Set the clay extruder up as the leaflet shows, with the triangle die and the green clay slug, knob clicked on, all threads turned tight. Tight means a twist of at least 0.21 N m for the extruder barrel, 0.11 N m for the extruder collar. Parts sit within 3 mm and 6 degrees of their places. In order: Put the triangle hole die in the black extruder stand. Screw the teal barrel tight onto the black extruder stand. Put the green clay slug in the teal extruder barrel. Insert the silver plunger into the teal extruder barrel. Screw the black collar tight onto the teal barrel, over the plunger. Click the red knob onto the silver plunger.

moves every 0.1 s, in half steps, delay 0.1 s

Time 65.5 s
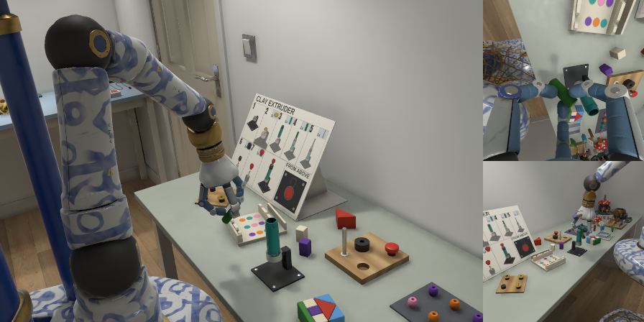C523 R482631485521598499597479488020t500481632i516508632m485507632e435523431

R532464486494500462500
R533466487494500462500
R536468485494500460500
R538470483496498460500
R541476482496498460500
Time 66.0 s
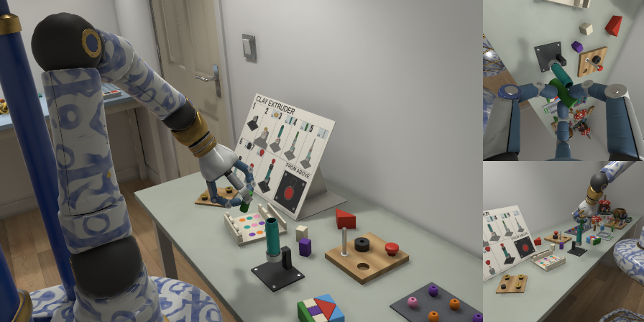C523 R492621481553585494584447490020t500481632i516508632m485507632e433521424

R541484480494500462500
R541494482493500464500e469510532
R536504485494500468500e463514539
R520504490498500481500e476510528
Re492504511
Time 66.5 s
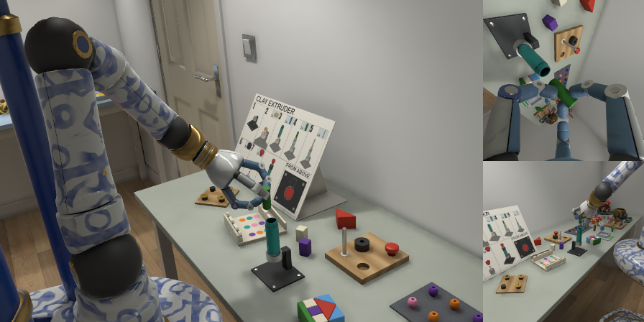C523 R502619476576564491564423493020t500481632i516508632m485507632e428523429

R502500498500500498500
hold
R500500500
R500502498
R500512500
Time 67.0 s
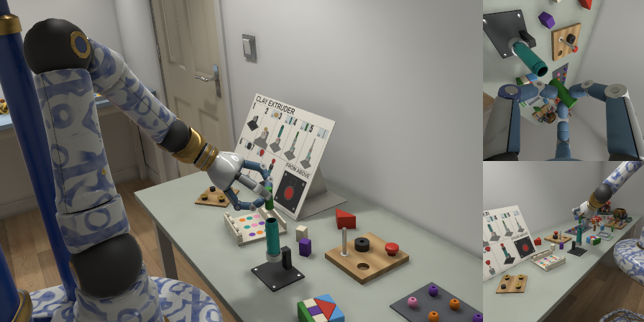C523 R503619476577563491563422493020t500481632i516508632m485507632e426523430

R500524502500500502500
R500532502
R500536500500500502500e491514533
R500530500e499510526
R500522500e502508519
